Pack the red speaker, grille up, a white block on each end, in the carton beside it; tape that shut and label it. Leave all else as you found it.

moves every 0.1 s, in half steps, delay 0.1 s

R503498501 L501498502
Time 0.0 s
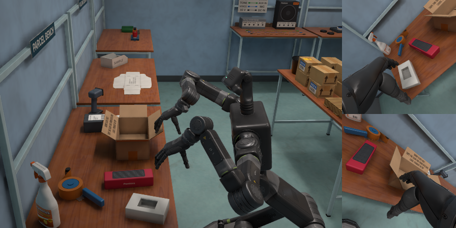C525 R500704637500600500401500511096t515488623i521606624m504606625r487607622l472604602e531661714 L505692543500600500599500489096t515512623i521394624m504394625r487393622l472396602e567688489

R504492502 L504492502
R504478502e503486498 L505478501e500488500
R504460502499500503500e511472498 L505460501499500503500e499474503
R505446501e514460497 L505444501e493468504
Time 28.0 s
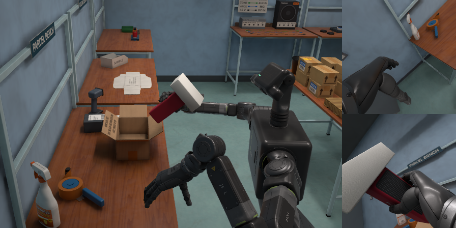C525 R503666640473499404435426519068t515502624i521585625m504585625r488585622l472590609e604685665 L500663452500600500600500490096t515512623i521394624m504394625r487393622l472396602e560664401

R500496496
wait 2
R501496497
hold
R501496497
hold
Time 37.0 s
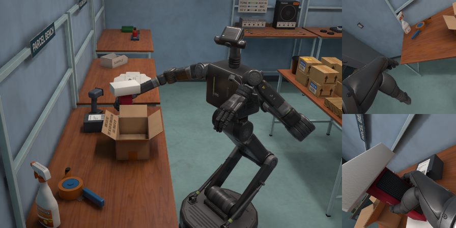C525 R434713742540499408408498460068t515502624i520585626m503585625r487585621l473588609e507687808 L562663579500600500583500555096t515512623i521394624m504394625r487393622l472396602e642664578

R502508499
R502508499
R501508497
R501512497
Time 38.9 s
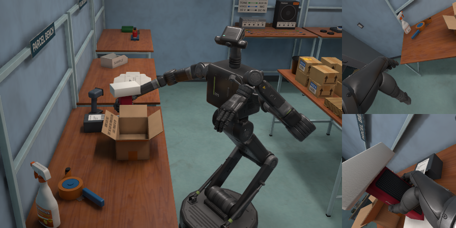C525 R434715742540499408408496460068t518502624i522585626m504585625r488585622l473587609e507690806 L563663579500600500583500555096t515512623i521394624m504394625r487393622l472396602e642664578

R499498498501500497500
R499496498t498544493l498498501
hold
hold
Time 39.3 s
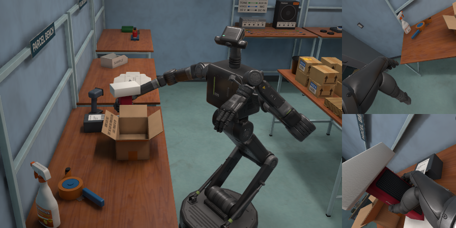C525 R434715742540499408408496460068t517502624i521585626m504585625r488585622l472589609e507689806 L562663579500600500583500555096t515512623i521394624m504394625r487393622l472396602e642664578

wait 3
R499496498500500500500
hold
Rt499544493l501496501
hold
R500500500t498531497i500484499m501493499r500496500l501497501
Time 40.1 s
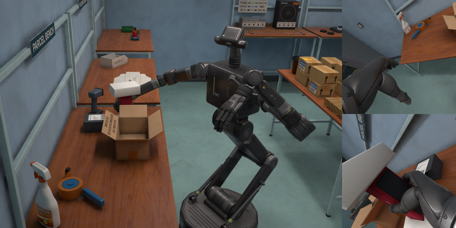C525 R434715742540500408408496460068t516502624i521585626m504585625r488585622l472589609e507689807 L562663579500600500583500555096t515512623i521394624m504394625r487393622l472396602e642664578

R502502499501498497500t500509500i500495500m500498500r500499500l500499500
R502504499t500499500i500501500m500501500r500501500l499500500
R503504501501498497500t500499500i500502500m500501500r500502500l499500500
Rt500499500i500502500m500502500r500502500l499500500
R505502501t499499500i500503500m500503500r500503500l499501500
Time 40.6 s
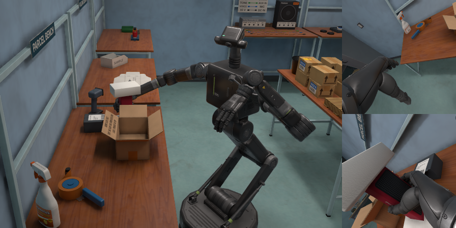C525 R434715742541500409409497459073t517499624i521587626m504587625r488586622l472592608e506689806 L562663578500600500583500555096t515512623i521394624m504394625r487393622l472396602e642664578

Rt499496500i500506500m500508500r500508500l499503499
R505500501t498492500i500512500m500512500r500512500l499507497
R503500501t499489499i500512500m500515500r500513500l499511494
Rt499493499i500508500m500512500r500512500l500510495
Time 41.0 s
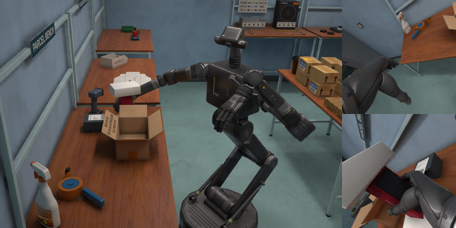C525 R434716742541500409409498459090t516492624i521598626m504597626r487597622l472598606e507689806 L562663579500600500583500555096t515512623i521394624m504394625r487393622l472396602e642664578

Ri500506498l500507496
Rl499503498
Ri500504499
hold
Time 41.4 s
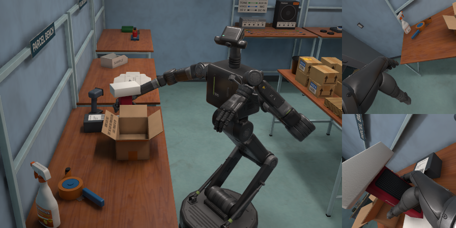C525 R434716742541499409409498459096t515487623i521603625m504606626r487607622l472605602e507689807 L562663579500600500583500555096t515512623i521394624m504394625r487393622l472396602e642664578

R500498500i500504498l500499501
R498498501i500501500
R497498502l500499500
hold
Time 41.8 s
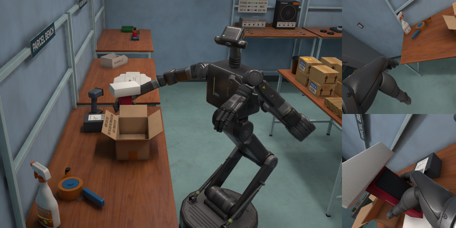C525 R434716743541499409409498459096t515487623i521607624m504606626r487607622l472604602e507689806 L562663579500600500583500555096t515512623i521394624m504394625r487393622l472396602e642664578

hold
Ri500499500
hold
hold
hold
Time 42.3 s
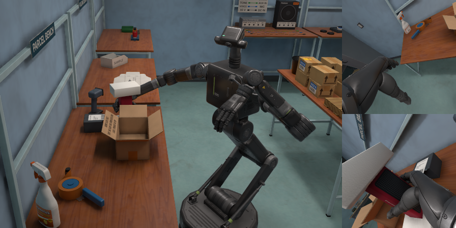C525 R434716743541499409409498459096t515487623i521605624m504606626r487607622l472601604e506689806 L562663579500600500583500555096t515512623i521394624m504394625r487393622l472396602e642664578

R499500498
hold
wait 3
Rt500509502i500491502m500495500r500496500l500495503
Rt500510502i500490502r500495500
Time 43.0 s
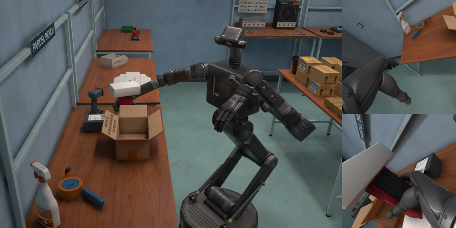C525 R434716743541499409409498459096t515488623i521605624m504606626r487606622l472601604e506689806 L562663579500600500583500555096t515512623i521394624m504394625r487393622l472396602e642664578

Ri500492501
Rt500505500i500495500m500496500r500496500l500497501
Ri500496500m500496500r500496500
Rt500503500i500496500m500496500r500496500l500498501
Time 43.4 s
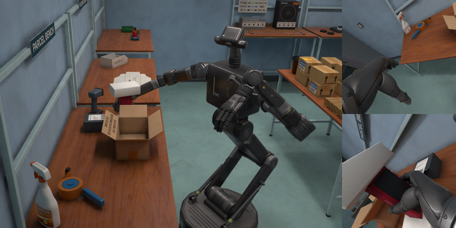C525 R434716743541499409409498459084t515498625i521594626m504600626r487600622l473595607e506689806 L562663579500600500583500555096t515512623i521394624m504394625r487393622l472396602e642664578

Rt500504500i500496500m500496500r500496500l500494502
Ri500496500m500496500r500496500l500489502
Rt500504500i500496500m500496500r500496500l500496501
Rt500498500i500496500m500496500r500496500
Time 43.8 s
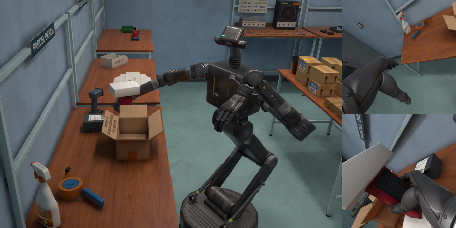C525 R434716743541499409409498459076t515501625i521589626m504595626r488595622l473588609e506689806 L562663579500600500583500555096t515512623i521394624m504394625r487393622l472396602e642664578

Ri500501500m500496500r500496500
Ri500501500m500495500r500496500
Rm500495500r500496500
Rm500495500r500496500
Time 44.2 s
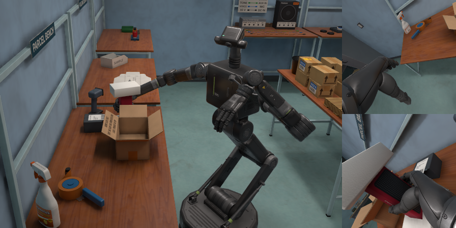C525 R434716743541499409409498459075t515499625i521589626m504589626r488590622l473590609e506689806 L562663579500600500583500555096t515512623i521394624m504394625r487393622l472396602e642664578

Rm500495500r500496500
Rt500512501i500494500m500497499r500496500l500497501
Rt501529500i500486500m500493499l500496501
Rt502543494i499479498m500489498r500495499l500496501
Ri499479498m500488498r500494499l500496501
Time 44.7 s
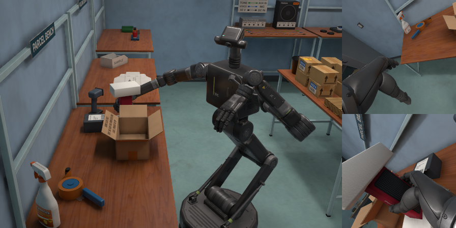C525 R434716743541500409409497459069t515503625i521587626m504587625r488587622l473589609e506689806 L562663579500600500583500555096t515512623i521394624m504394625r487393622l472396602e642664578

Rt502541493i499477498m500486498
Rr500493500
hold
Rl500496501
hold
R502490499
R502476499
R500450500
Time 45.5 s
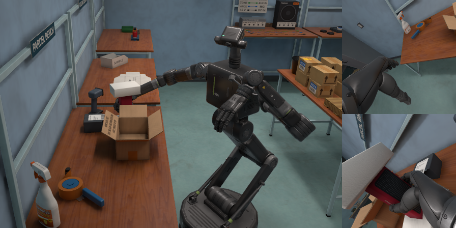C525 R434716743541500409409497459068t515504625i520587626m504587625r487586622l472588609e506689806 L562663579500600500583500555096t515512623i521394624m504394625r487393622l472396602e642664578

R500422500501498502500
R502388508512498516500
R508366514523496533500
R510358513530496545500
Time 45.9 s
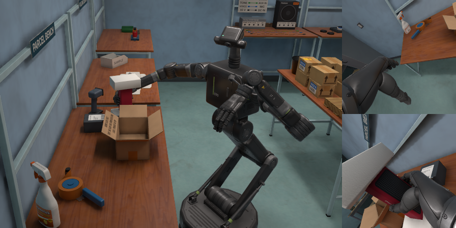C525 R434700744541507409409494458068t515504625i520586626m503586625r487586622l472588609e507679811 L562663579500600500583500555096t515512623i521394624m504394625r487393622l472396602e642664578

R510372510531494547500e495304499
R510378513532496548500
R509370527533502553500
R511368540533512557500
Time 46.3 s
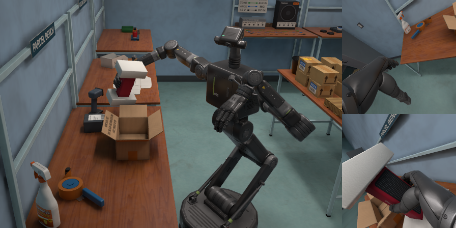C525 R435678747537539415416476452068t515503625i520586626m503586625r487586622l472588609e507643813 L562663578500600500583500555096t515512623i521394624m504394625r487393622l472396602e642664578

R509376548530522561500
R506392547523532560500
R496404530513540559500t501542493i501479498m501488498r501494500
R488412502502544556500
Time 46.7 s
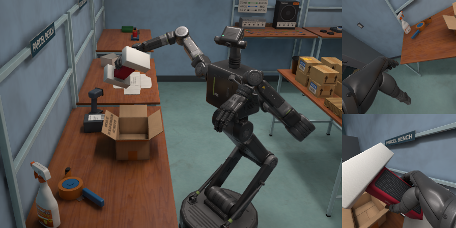C525 R435657756502563422423451459068t515503625i520586626m503586625r487586622l472587609e522621814 L562663579500600500583500555096t515512623i521394624m504394625r487393622l472396602e641664578

R478416466495546551500
R480424440490544543500
R487440429491534528500
R497454430493524516500
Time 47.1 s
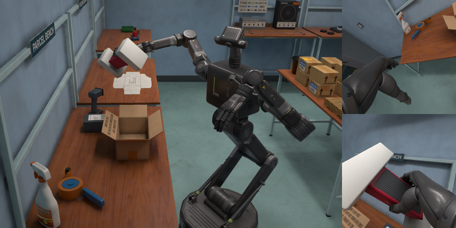C525 R430642750459554427434427483068t515503624i521586626m504586625r487585622l472587609e534627822 L562663579500600500583500555096t515512623i521394624m504394625r487393622l472396602e641664578

R500464436494518510500
R506466430494518510500
R518462402497520506500
R533460377501522502500
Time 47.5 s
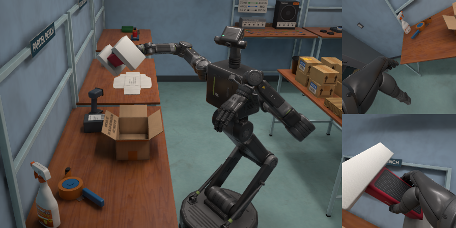C525 R429636737445548432438422495068t515502624i521585626m504585625r487585622l472587609e527646824 L562663579500600500583500555096t515512623i521394624m504394625r487393622l472396602e641664578

R551472367509522492500
R560492371518520487500
R562520384529516479500e372522389
R557546394537514472500e380510375
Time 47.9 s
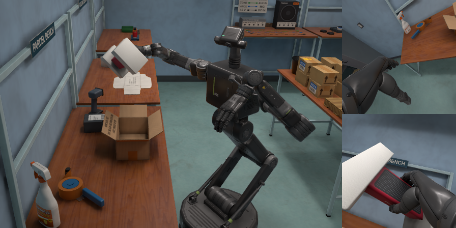C525 R438633712440556444433426498068t515502624i521585626m504585625r487585622l472587609e504656813 L562663578500600500583500555096t515512623i521394624m504394625r487393622l472396602e642664578

R543572406542514464500e397498368
R527596418542514460500e417502372
R510608430539512459500e440506387
R505616437536510459500e456512399
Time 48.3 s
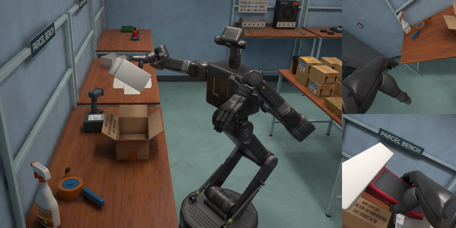C525 R446650695453582468416447487068t515503624i521585626m504585625r487585622l472587609e484657788 L562663578500600500583500555096t515512623i521394624m504394625r487393622l472396602e641664578

R507620443530510460500r501494499l501499500e467520415
R512618445524508461500e477526419
R517618444519508461500e482532425
R518618443518508462500e487536422
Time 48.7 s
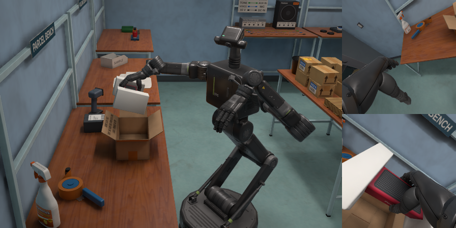C525 R448676683476596487404475485068t515503624i521586626m504586625r488585622l473588609e476661770 L562663578500600500583500555096t515512623i521394624m504394625r487393622l472396602e642664578

R518620443518508462500e492542422
R518606451516506468500e497538430
R513566470510504478500e499522454
Re500506484
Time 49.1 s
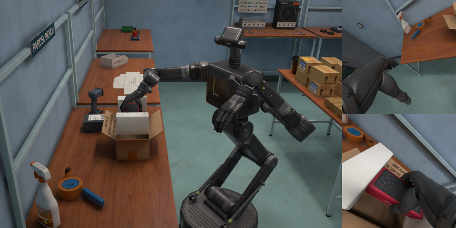C525 R452700673500600500401500488068t515503624i521586626m504586626r488586622l473588609e474669755 L562663578500600500583500555096t515512623i521394624m504394625r487393622l472396602e642664578

R502492503
hold
hold
hold
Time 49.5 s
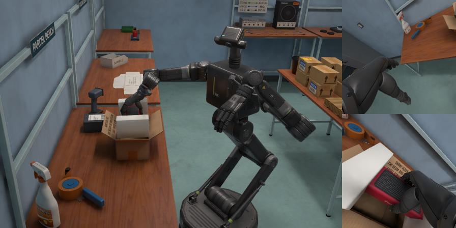C525 R452701673502600500401502489068t515503624i521586626m504586626r488586622l473588609e475670753 L562663578500600500583500555096t515512623i521394624m504394625r487393622l472396602e642664578

hold
Rl499498501
R502492503
hold
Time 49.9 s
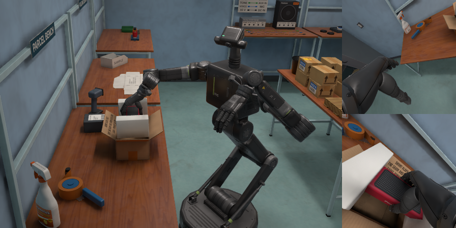C525 R452701672502600500401502489068t515503624i521586626m504586626r488586622l472588609e475670753 L562663578500600500583500555096t515512623i521394624m504394625r487393622l472396602e642664578

hold
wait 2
R500496504499500503500
R500500507
R501504509498500504500
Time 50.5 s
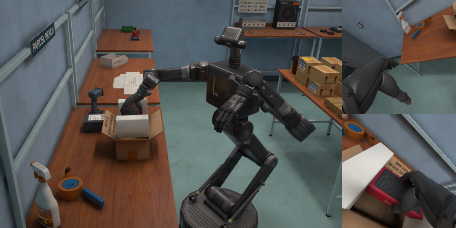C525 R452701673501600500401501489068t516503624i521586626m504586626r488586622l472588609e475670753 L562663578500600500583500555096t515512623i521394624m504394625r487393622l472396602e642664578

R500504507t499542493l501498500
R500504507499500503500
R500502507499500503500
R500502504
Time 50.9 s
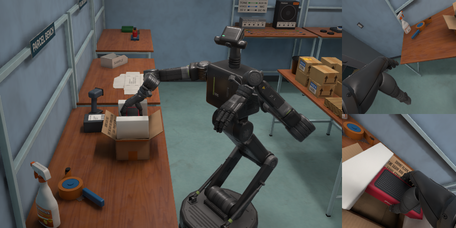C525 R452703674500600499401499489068t515503624i521586626m504586626r488586622l473588609e475672755 L562663578500600500583500555096t515512623i521394624m504394625r487393622l472396602e642664578

R500502504
R501504502
R501504502
R501504502
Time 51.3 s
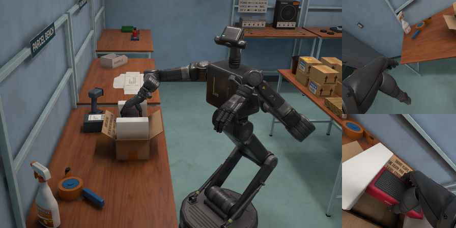C525 R451705674499600499401499489068t515503624i521586626m504586626r488586622l473588609e475673756 L562663578500600500583500555096t515512623i521394624m504394625r487393622l472396602e642664578

R501504502
R502504503
R502502503
R501498502
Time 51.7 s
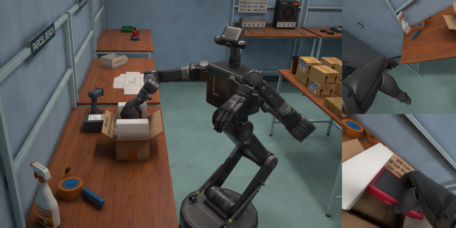C525 R451708674499600499401499489068t515503624i521586626m504586626r488586622l473588609e475674756 L562663578500600500583500555096t515512623i521394624m504394625r487393622l472396602e642664578

hold
hold
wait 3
R504492502
hold
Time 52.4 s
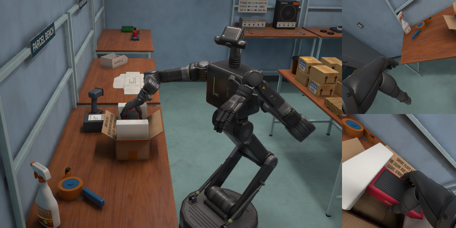C525 R451708674499600499401499489068t515503624i521586626m504586626r488586622l473588609e475674756 L562663578500600500583500555096t515512623i521394624m504394625r487393622l472396602e642664578

hold
hold
R502516503
R502538503
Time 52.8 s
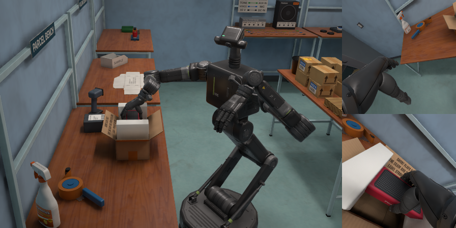C525 R451708674499600499401499489068t515503624i521586626m504586626r488586622l473588609e475674756 L562663578500600500583500555096t515512623i521394624m504394625r487393622l472396602e642664578

R502554503e505520509
R499552503t501542493m501488498l499498501e506518506
R499552503e506520506
R501552502e506524503
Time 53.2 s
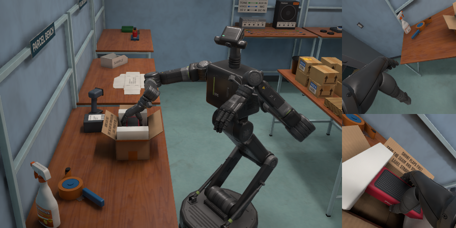C525 R451720674499600499401499489068t515503624i521586626m504586626r488586622l472588609e476678757 L562663578500600500583500555096t515512623i521394624m504394625r487393622l472396602e642664578

R501548502e506522503
R501542502e505518501
R501534502e505514501
R501528502e504514500
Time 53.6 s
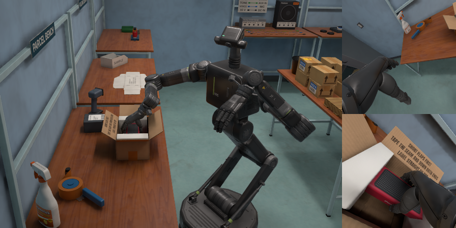C525 R451730674499600499401499489068t516503624i521586626m504586626r488586622l472588609e478683758 L562663578500600500583500555096t515512623i521394624m504394625r487393622l472396602e642664578

R501518502t500542493r500494500l500499500e503510501
R501514502e502506499
hold
hold
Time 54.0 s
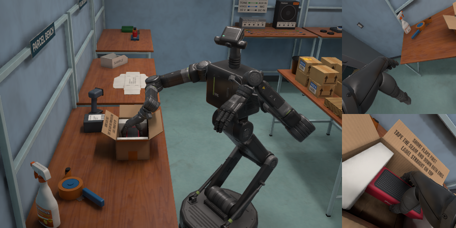C525 R451735674498600499401498489068t515503624i521586626m504586626r487586622l472588609e479685758 L562663578500600500583500555096t515512623i521394624m504394625r487393622l472396602e642664578

R502500503
hold
hold
R501494502
Rt499542493l501498501
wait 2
R501494502l500498501
